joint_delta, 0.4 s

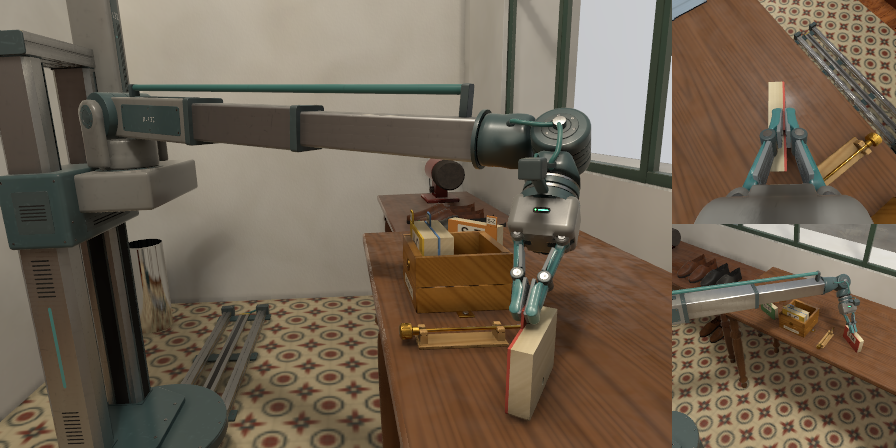R joints 35 86 260 291 -44 -86 -88, 789 -707 879, -39 -58 -72, -83 56 0, 2. Torso joints 630. Camera 595 -1184 1090, -2 97 -22, 100 1 -5

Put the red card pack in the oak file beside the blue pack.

R486539485484499485458498
